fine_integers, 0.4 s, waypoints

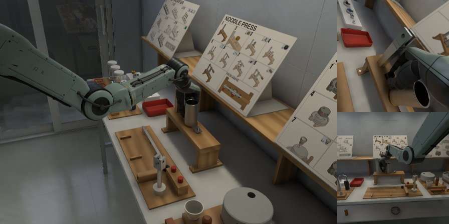R 748 309 145, 0 0 -100, 78 62 0, 10, tips 17 36 149, 22 75 150, 8 54 84, -14 50 75. Camera 280 -692 746, 32 81 -49, 94 -35 2
74794,30896,14473,-13672,-28262,65,962,1669,3557,14879,2212,7497,15030,811,5360,8431,-1367,5029,7472

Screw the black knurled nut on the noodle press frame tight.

74697,30964,14520,-13680,-28253,79,1637,1461,3183,14886,2531,7884,15036,810,5354,8391,-1365,5027,7482
